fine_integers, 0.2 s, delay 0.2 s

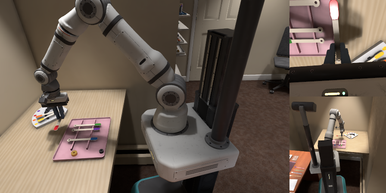R 549 -219 91, -1 1 -100, 99 -12 -1, 11. Base. Camera 303 566 615, -20 -84 -51, -97 24 -2
54914,-21903,9140,-23454,-20739,46,1097,0,0,0

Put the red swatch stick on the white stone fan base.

59505,-31465,9139,-30170,-8727,77,0,1,0,0
